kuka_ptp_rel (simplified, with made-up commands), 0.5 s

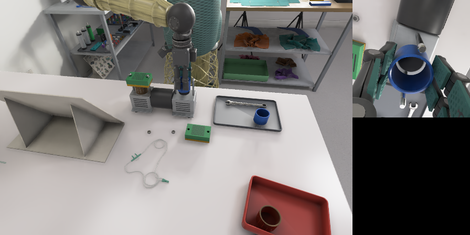R joints 113 23 76 92 111 84 -20, 758 32 150, 0 0 -100, -100 7 0, 50. Torso joints 434. Base. Camera 1402 114 603, -69 -13 -71, -13 99 -5

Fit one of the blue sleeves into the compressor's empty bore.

PTP_REL {A1 -1.52, A2 0.24, A3 -0.12, A4 0.66, A5 -1.47, A6 -0.88, A7 0.51}
GRIP(40.5)
